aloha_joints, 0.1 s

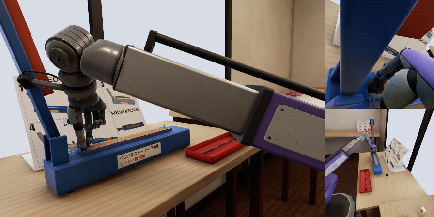R joints -44 112 200 -36 -98 64, 607 401 95, 0 0 -100, 87 -49 0, 25, tips 14 27 122, 24 66 123, 6 68 123, -8 32 78, -18 32 69. Torso joints 346. Base. Camera 111 574 236, 75 -65 -13, -66 -75 -4
[-0.772, 1.950, 0.200, -0.621, -1.710, 1.121, 0.27, 0.014, 0.027, 0.122, 0.024, 0.066, 0.123, 0.006, 0.068, 0.123, -0.008, 0.032, 0.078, -0.018, 0.032, 0.069, 0.346, 0.000, 0.000, 0.000]

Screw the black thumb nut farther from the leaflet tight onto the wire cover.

[-0.775, 1.947, 0.203, -0.633, -1.726, 1.140, 0.30, 0.015, 0.026, 0.122, 0.024, 0.067, 0.123, 0.006, 0.070, 0.122, -0.008, 0.032, 0.078, -0.018, 0.032, 0.070, 0.346, 0.000, 0.000, 0.000]
